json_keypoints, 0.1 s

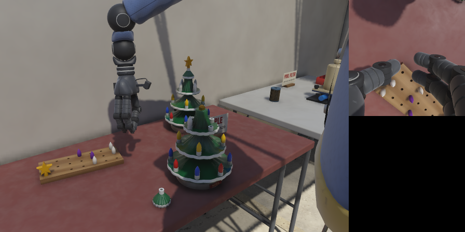R 783 -263 892, -15 11 -98, -30 94 16, 18, tips 0 -21 177, 15 20 178, -15 19 178. Base. Camera 157 336 1268, 55 -75 -37, -81 -59 0
{"arm": {"points": [801.0, -276.2, 1010.1, 788.4, -280.7, 889.3, 776.8, -244.6, 895.2], "thumb": [0.0, -21.4, 176.9], "index": [15.2, 19.7, 178.3], "middle": [-15.2, 19.1, 177.6]}, "base": [0.0, 0.0, 0.000]}

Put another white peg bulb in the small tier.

{"arm": {"points": [843.2, -270.6, 979.8, 832.8, -274.5, 858.8, 822.6, -237.8, 864.6], "thumb": [0.0, -21.4, 177.0], "index": [15.2, 19.5, 178.2], "middle": [-15.2, 19.4, 177.7]}}
